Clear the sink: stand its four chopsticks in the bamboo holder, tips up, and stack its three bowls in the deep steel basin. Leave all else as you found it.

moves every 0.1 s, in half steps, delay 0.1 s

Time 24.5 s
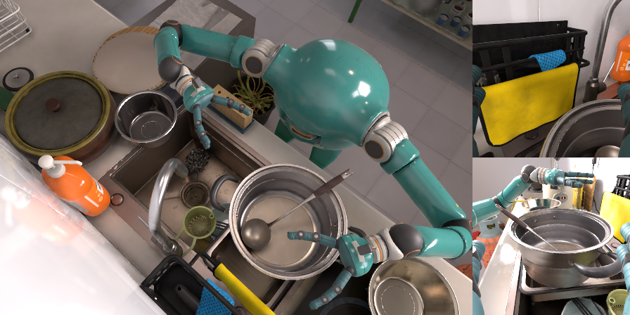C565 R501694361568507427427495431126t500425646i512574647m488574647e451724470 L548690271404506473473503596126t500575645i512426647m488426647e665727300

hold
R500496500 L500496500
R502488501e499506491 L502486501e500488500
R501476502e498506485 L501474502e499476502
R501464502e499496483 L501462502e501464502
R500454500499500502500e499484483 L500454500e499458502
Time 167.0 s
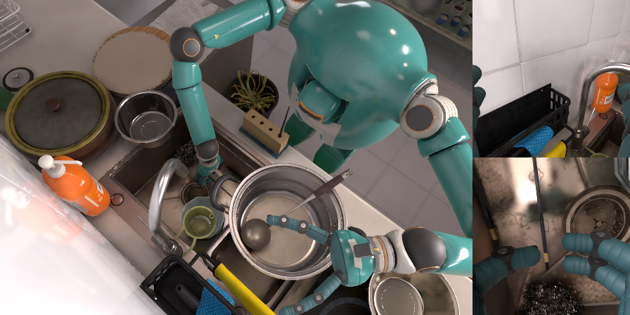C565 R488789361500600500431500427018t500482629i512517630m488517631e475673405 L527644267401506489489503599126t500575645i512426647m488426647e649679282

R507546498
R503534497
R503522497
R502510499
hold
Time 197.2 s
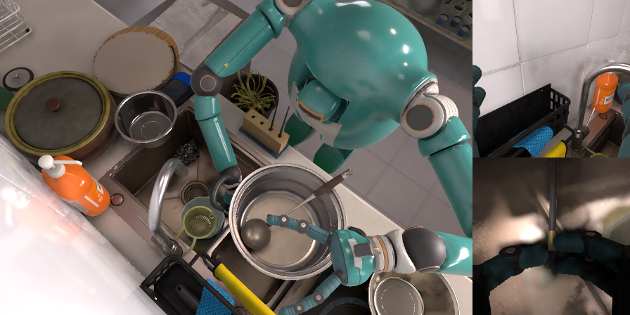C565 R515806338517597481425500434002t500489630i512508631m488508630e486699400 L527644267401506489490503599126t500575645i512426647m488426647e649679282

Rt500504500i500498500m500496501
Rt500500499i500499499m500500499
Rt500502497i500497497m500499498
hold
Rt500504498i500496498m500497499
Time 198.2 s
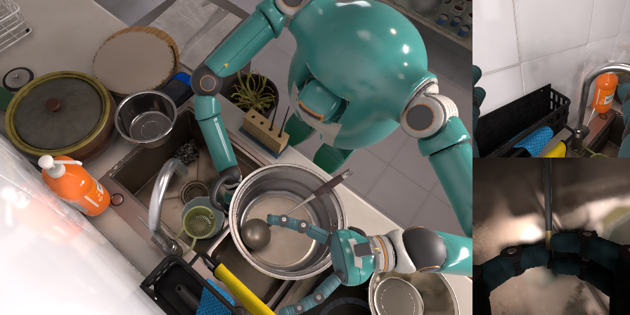C565 R515806338517597481425500434001t500489629i512507631m488507630e486698400 L527644267401506489490503599126t500575645i512426647m488426647e649679282

R490494518
R481492534501498502500
R473494548505496506500
R463498560506492506500i500498499
R454500561508490507500e473478527
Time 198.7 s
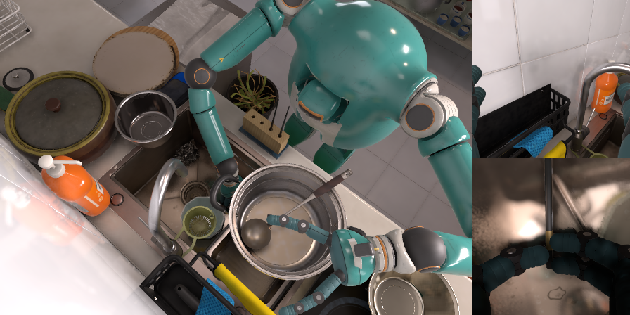C565 R507805350514598484427499431001t500489629i512507631m488507630e480694406 L527644267401506489490503599126t500575645i512426647m488426647e649679282

R444500560510490509500e476476524
R439500557510490509500e478478525
R437502554510492509500
R437502550511492512500
R435502547513494512500
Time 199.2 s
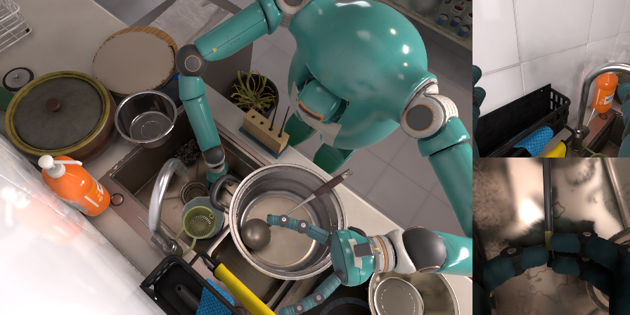C565 R492805363506600493433499426001t500489629i512507631m488507630e475689413 L527644267401506489490503599126t500575645i512426647m488426647e649679282

R442502541511496512500
R449504537511496512500e494490505
R457504531511496512500e499490498
R466504523509496511500e501494496
R476504518506498508500
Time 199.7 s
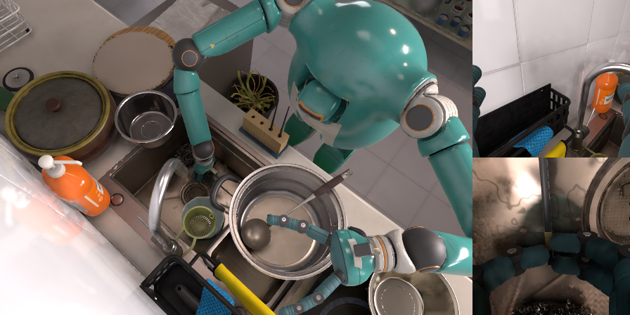C565 R479806373496600503436500424001t500489629i512507631m488507630e473687414 L527644267401506489490503599126t500575645i512426647m488426647e649678282

R483504514505500506500
R489504509503500503500
hold
Ri500497499
Rm500497498
hold
R499502502t500502499i500499499m500499499
Rt500501500i500500501m500500501
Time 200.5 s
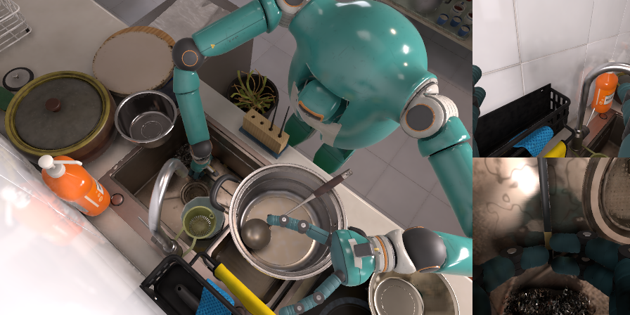C565 R476806374493600505436500423001t500489629i512507630m488507630e473687414 L527644267401506489490503599126t500575645i512426647m488426647e649679282

R502498499t500499500i500502500m500502500
R508494494t500497500i500503500m500503500
R520492483t500495500i500505500m500505500
R533490475497500497500t500494500i500509500m500508500
R542492467495500494500m500507500
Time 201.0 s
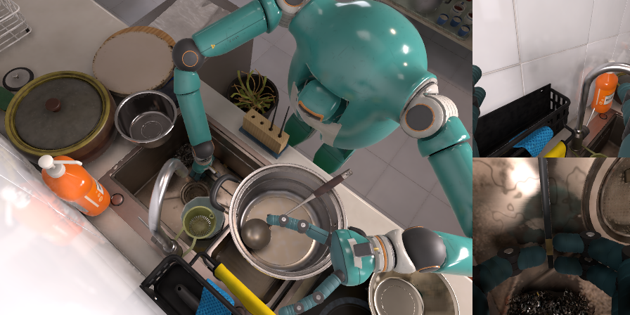C565 R480805372494600504436500423010t500485630i512512630m488512630e474686413 L527644267401506489490503599126t500575645i512426647m488426647e649679282

R547496462494500492500t500497500i500505500e510502480
R547500464494502492500e513506479
R539504468495502494500e512508481
R530504476497500497500
R521506486
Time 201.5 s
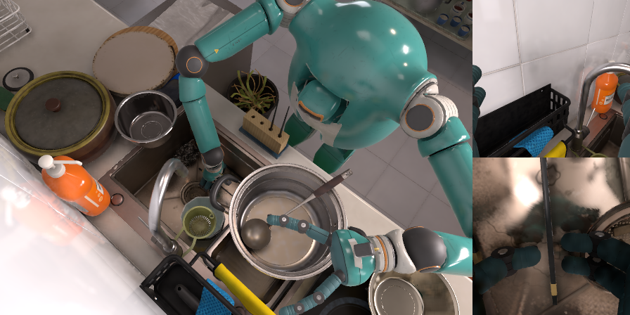C565 R492805363500600500435500424017t500482629i512516631m488516630e477688408 L527644267401506489489503599126t500575645i512426647m488426647e649679282

R511502491
hold
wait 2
R500502500
R499506502
R501508502
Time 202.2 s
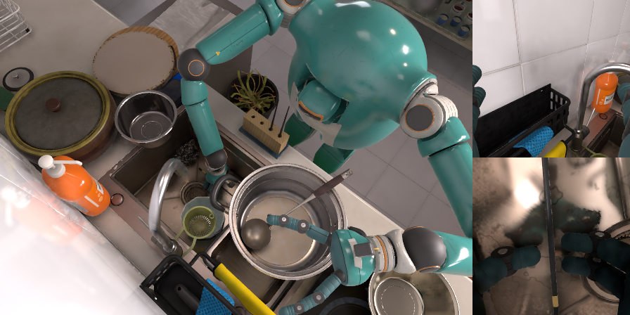C565 R493805362500600500435500424017t500482629i512516631m488516630e478689407 L527644267401506489490503599126t500575645i512426647m488426647e649679282

R500506500
R500504500
R500504500
hold
hold
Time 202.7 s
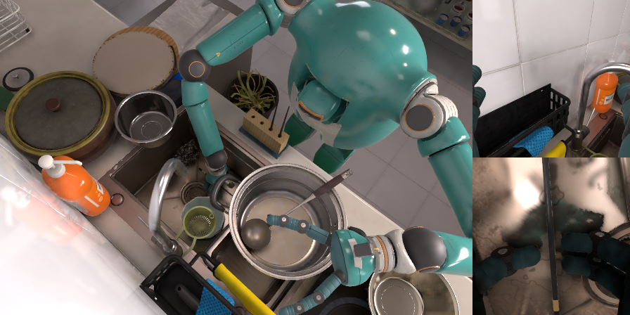C565 R493807362500600500435500424017t500482629i512516631m488516630e478690407 L527644267401506489490503599126t500575645i512426647m488426647e649679282

hold
Rt500506500i500495500m500495500
hold
Ri500495500
Rt500504500i500495500m500495500
Rt500503500i500495500m500495500
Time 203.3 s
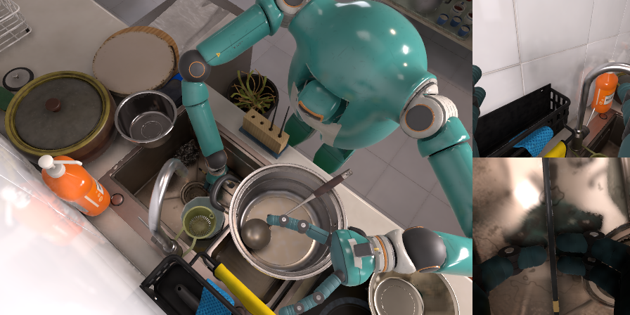C565 R493807362500600500435500424006t500488630i512511631m488511630e478690407 L527644267401506489490503599126t500575645i512426647m488426647e649679282

Rt500503500i500495500m500495500
Rt500504500i500495500m500495500
Rt500500499i500499499m500500499
R500502500t500502497i500498498m500499498
Rm500498498
Rt500504498i500497499m500497499
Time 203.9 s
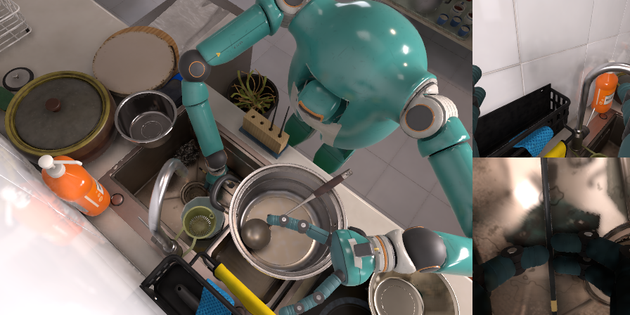C565 R493807362500600500435500424002t500489629i512508630m488508630e478690407 L527644267401506489490503599126t500575645i512426647m488426647e649679282

R500502500t500503499
hold
hold
hold
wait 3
R500494500
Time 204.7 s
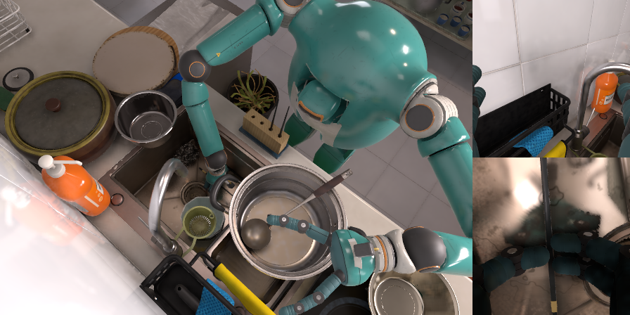C565 R493807362500600500435500424001t500490629i512508631m488508630e478690407 L527644267401506489490503599126t500575645i512426647m488426647e649679282

R502486501
R500482500
R498480499
R498478499
R500476500
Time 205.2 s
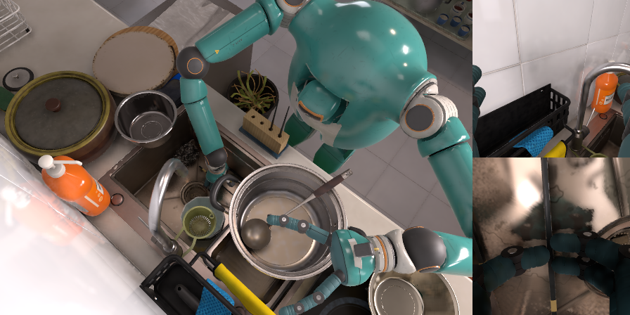C565 R493802362500600500435499424000t500490629i512507631m488508630e476687407 L527644267401506489490503599126t500575645i512426647m488426647e649679282

R502484501
hold
hold
R498492499
R496478499499502498500
R491452495492504491500
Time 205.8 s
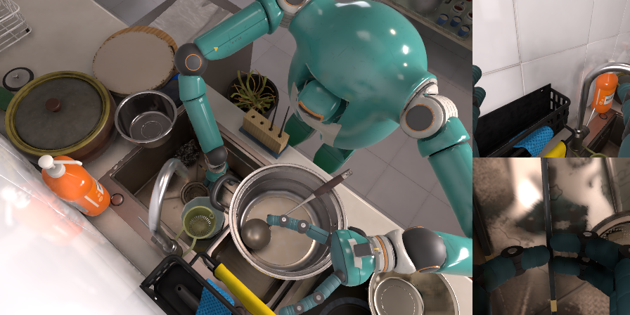C565 R493799362500600500435500424000t500490629i512507631m488508630e475684409 L527644267401506489490503599126t500575645i512426647m488426647e649679282

R486432491488506486500e473452542
R481422488483508480500e468450555
R483422488480510477500e469460566
R485428495480508477500
R487426496477508478500
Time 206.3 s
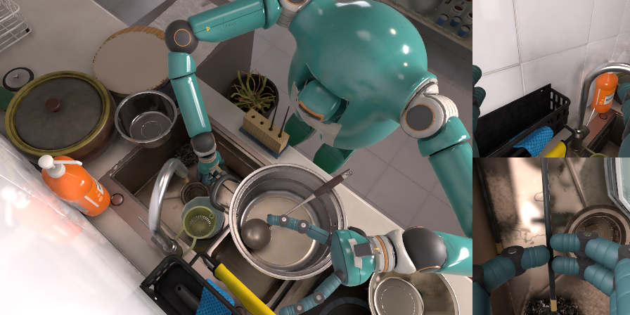C565 R489778359517597483430500429000t500490629i512507631m488508630e467672424 L527644267401506489490503599126t500575645i512426647m488426647e649679282

R493428502477508478500
R498426508475506480500
R504426514475504480500t500503499i500497498
R509424517474502482500e495482584
R515424519474502482500e500482582
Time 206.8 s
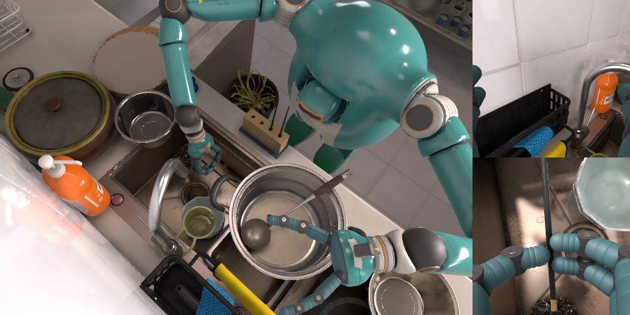C565 R489760361531588463426498433000t500490629i512507631m488508630e464667447 L527644267401506489490503599126t500575645i512426647m488426647e649679282

R521422515474502482500
R526426512475502480500
R529428507475502480500
R530430497475504478500
R531432487478504476500
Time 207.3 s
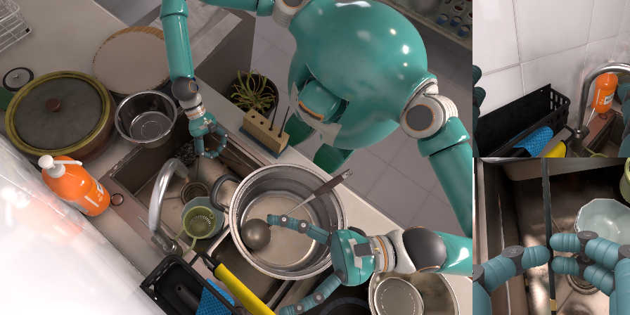C565 R497738363545568442424495436000t500490630i512507631m488507630e466666465 L527644267401506489490503599126t500575645i512426647m488426647e649679282

R531434480479502475500
R532438476479502475500
R532440478480502475500
R533442481481502473500
R534444492481502473500e511552526
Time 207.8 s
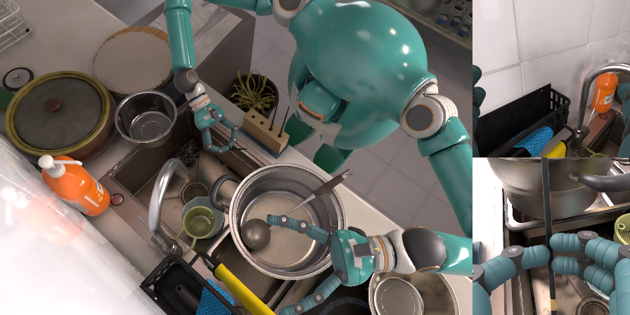C565 R505720357556544430422501438000t500490630i512507631m488507630e467673470 L527644267401506489490503599126t500575645i512426647m488426647e649679282

R536448505479500475500e517564534
R538450526478496476500e525566547
R538452545478494476500e534564561
R537460564479494481500e545562572
R536470574481492486500e554560577
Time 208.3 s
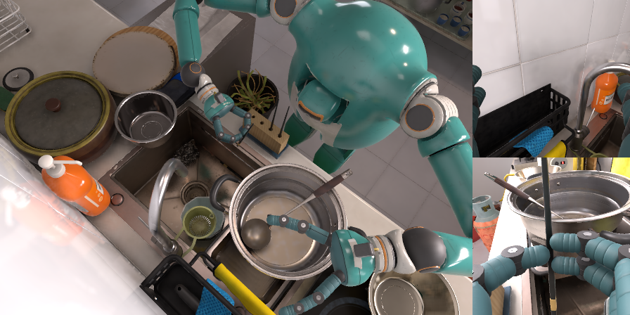C565 R516707366565518426424505435000t500490630i512507631m488507630e474689483 L527644267401506489490503599126t500575645i512426647m488426647e649679282

R532478575485492489500e557554572
R525484568486492491500e557548561
R524492560487494494500e555544552
R523496553489494495500e552538543
R524500545490494497500e548536534
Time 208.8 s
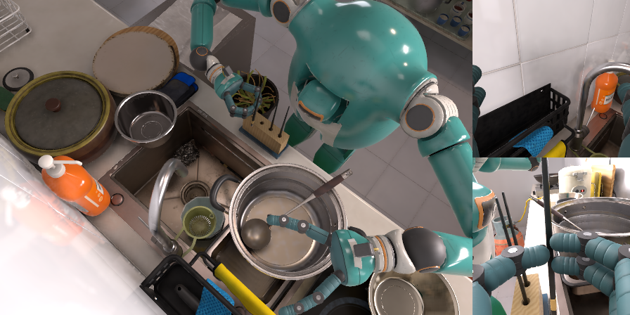C565 R523703383570504429429502430000t500490630i512507631m488507630e489700500 L527644267401506489490503599126t500575645i512426647m488426647e649679282

R524504537492494498500e544538526
R525506522494496498500e535536515
R520510508e524530505
R515508500498498499500e511518497
R509506497
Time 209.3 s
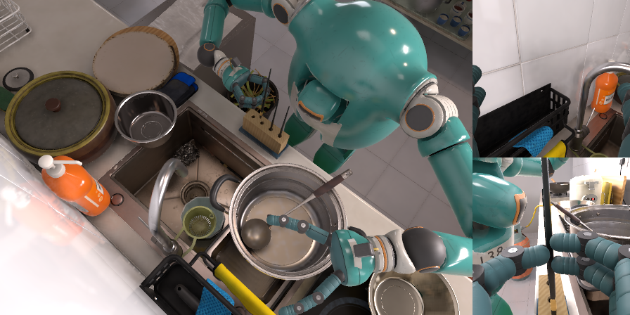C565 R528704389572500431431500428000t500490630i512507631m488507630e497708503 L527644267401506489490503599126t500575645i512426647m488426647e649679282

hold
hold
hold
hold
R500504500
R501510498
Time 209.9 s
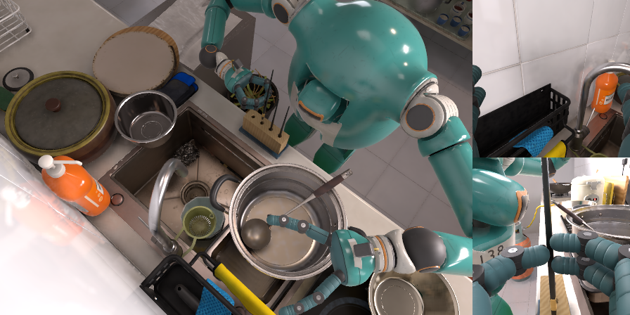C565 R529705388572500431431500428000t500490630i512507631m488507630e497709503 L527644267401506489490503599126t500575645i512426647m488426647e649679282

R501512498498500501500
R501510498
R501514498
R501516498
R501516498
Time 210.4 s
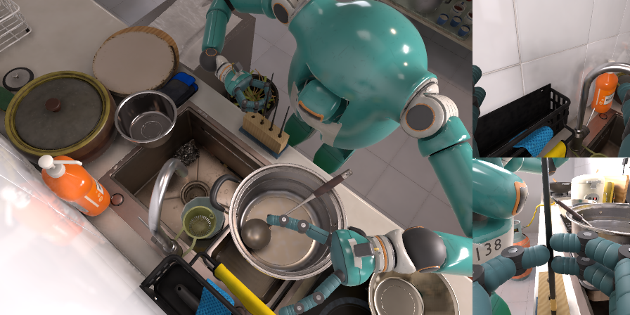C565 R530709388573499431431499427000t500490630i512507631m488507630e499711502 L527644267401506489490503599126t500575645i512426647m488426647e649679282

R501514498
R500514500
R500512500
R500508500
hold
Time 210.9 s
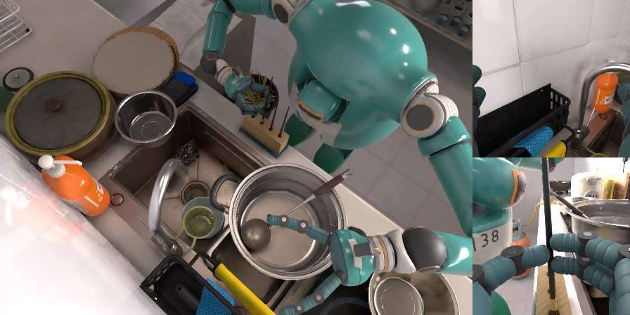C565 R530712388573499431431499427000t500490630i512507631m488507630e500713502 L527644267401506489490503599126t500575645i512426647m488426647e649678282

hold
hold
R500518500
R500538500
R500552500
R498556499
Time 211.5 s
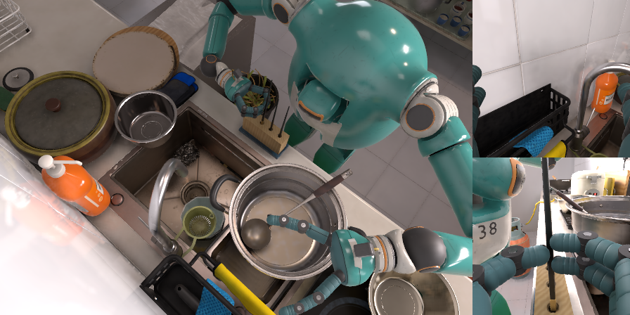C565 R530717388573499431431499427000t500490630i512507631m488507630e502716501 L527644267401506489490503599126t500575645i512426647m488426647e649678282

R500544500e511516497
R500526500e504506499
R500512500e500502500
hold
hold
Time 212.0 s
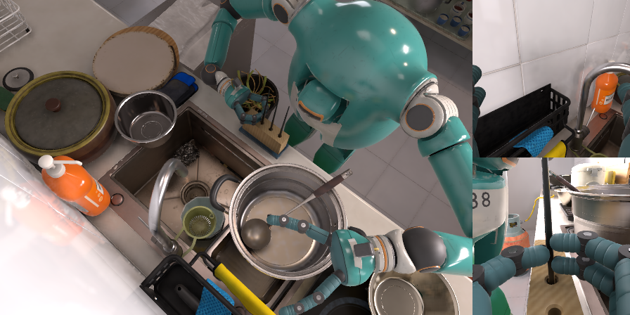C565 R530726388573499431431499427000t500490630i512507631m488507630e504719501 L527644267401506489489503599126t500575645i512426647m488426647e649679282

hold
Rm500499500
Rt500501499i500499499
Rt500499500i500501500m500501500
Rt500497500i500502500m500502500
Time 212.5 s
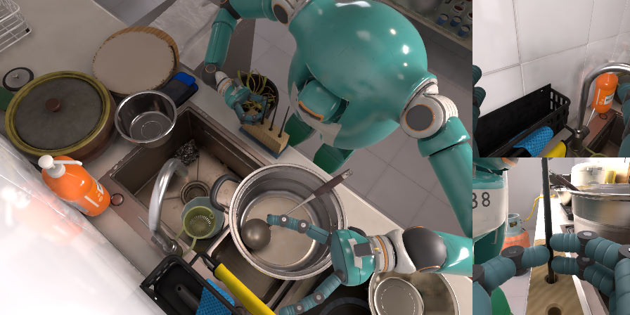C565 R530726388573500431431499427000t500490630i512507631m488507630e504719501 L527644267401506489490503599126t500575645i512426647m488426647e649679282

Rt500496500i500504500m500504500
Rt500490500i500511500m500510500
Rt500491500i500511500m500511500
hold
hold
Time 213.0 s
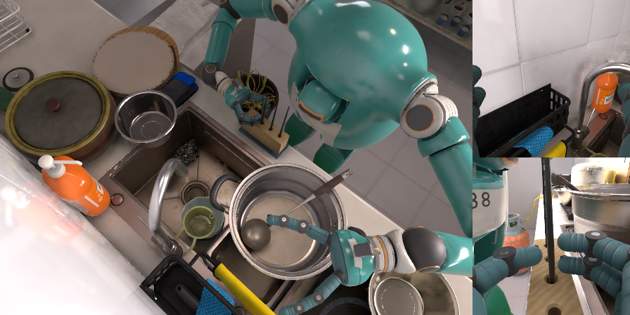C565 R530725388573500431431499427019t500480630i512517630m488517630e504719501 L527644267401506489490503599126t500575645i512426647m488426647e649679282

hold
hold
hold
R498500501t500498500i500502500m500502500
R491500510
R481500519t500497500i500504500m500504500
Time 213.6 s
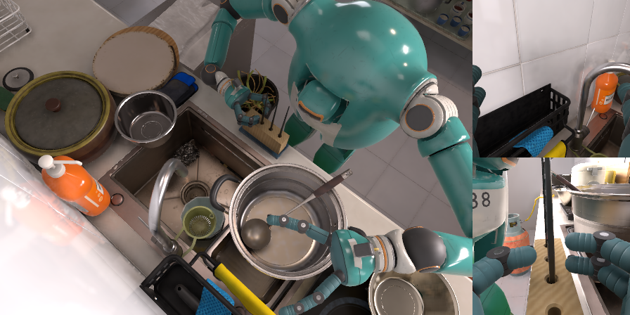C565 R529725388573500431431499427026t500478630i512520631m488520630e504718501 L527644267401506489490503599126t500575645i512426647m488426647e649679282

R471498527t500497500i500504500m500504500
R468496530m500503500
R473496525
R482498518
R491498508
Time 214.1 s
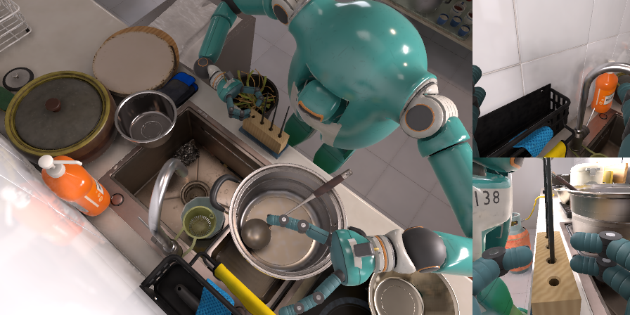C565 R522725395573500431431499427033t500475630i512525631m488524631e505715505 L527644267401506489490503599126t500575645i512426647m488426647e649679282

hold
hold
R500500500
R498498501
R478488510503498503500
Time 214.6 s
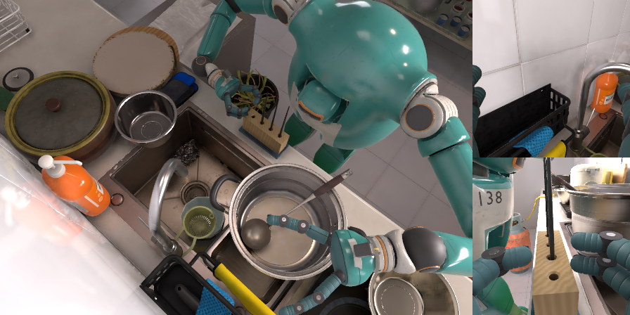C565 R521724395573500431431499427033t500475630i512525631m488524631e505714505 L527644267401506489490503599126t500575645i512426647m488426647e649679282

R460476515506496508500t500497500i500503500m500503500e469458505
R459468498512494516500e450448493
R470470476517492520500t500497500m500503500e437452472
R479478458519490520500t500496500i500504500m500504500e432460456
R483486453518490522500i500503500
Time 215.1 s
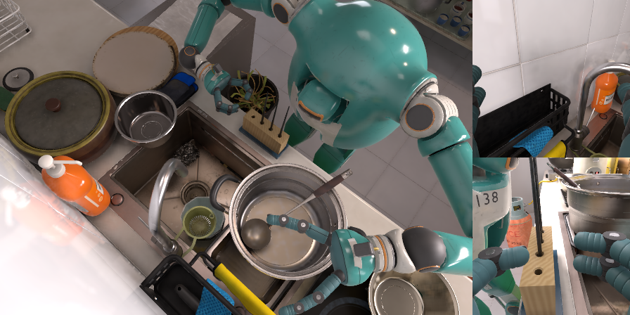C565 R513718393576518437436498423040t500471630i512528631m488528631e491703501 L527644267401506489489503599126t500575645i512426647m488426647e649679282

R484494449518494522500t500495501i500505501m500505501
R487504448520496523500t500497500i500502500m500502500
R488516444521498521500t500495503i500505504m500505504
R487526440521502521500t500497503i500505505m500505505
R490538438521504521500t500494507i500506507m500506507
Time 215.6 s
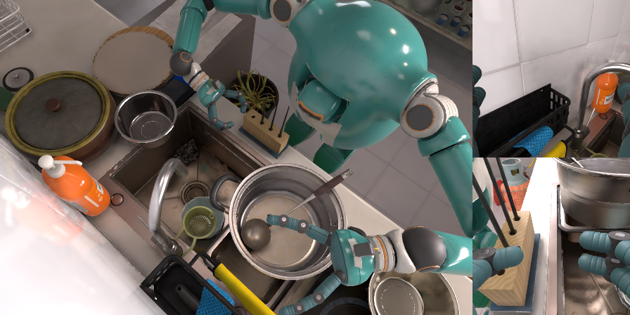C565 R509721378572543445439501421052t500465632i512534634m488534634e478698484 L527644267401506489489503599126t500575645i512426647m488426647e649679282

R490548438523506522500t500498504i500503504m500503504
R486556443523506522500t500494508i500505507m500505507
R482558449521508521500t500498503i500502503m500502503
R479562454520508523500t500494508i500504507m500504507
R476562457520508523500t500499502i500501502m500501502
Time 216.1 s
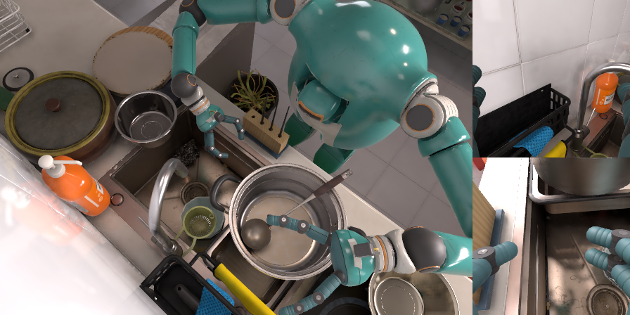C565 R504736363558567453434504425065t500459641i512541642m488541642e471698466 L527644267401506489489503599126t500575645i512426647m488426647e649678282

R471562464518508522500t500494505i500506505m500506505
R470562470518508522500t500499502i500502503m500502503
R467562477520506523500t500493502i500507502m500507502
R467560484520504525500t500494501i500505501m500505501
R467558490518504524500t500493500i500506500m500506500
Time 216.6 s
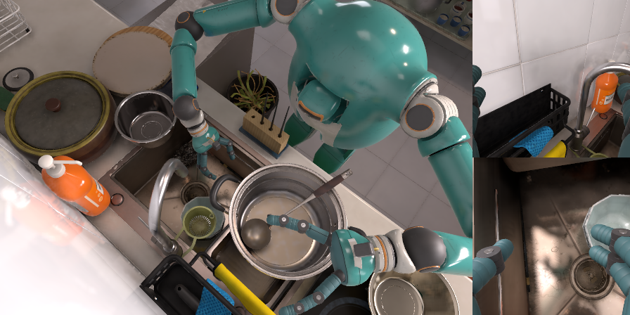C565 R496753356540584464430503429080t500451646i512548647m488548647e470700452 L527644267401506489489503599126t500575645i512426647m488426647e649678282

R470558495518504524500t500497500i500503500m500503500
R470558501518502524500t500495500i500505500m500505500
R473558506520500525500t500497500i500503500m500503500
R477558514520500525500t500494500i500506500m500506500e501500471
R481558519518500524500t500497500i500503500m500503500
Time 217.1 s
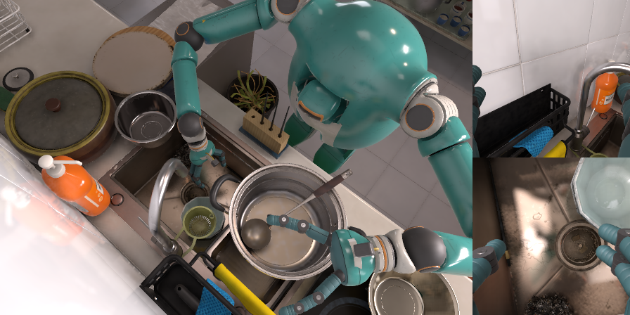C565 R488769357519596479428499430092t500445646i512554647m488554647e470701443 L527644267401506489489503599126t500575645i512426647m488426647e649679282

R485560523518498524500t500494500i500506500m500506500
R489562524516496522500t500497500i500503500m500503500
R490560524515498519500t500493500i500507500m500507500
R495556524512498514500t500497500i500503500m500503500
R499550518509498511500t500495500i500505500m500505500
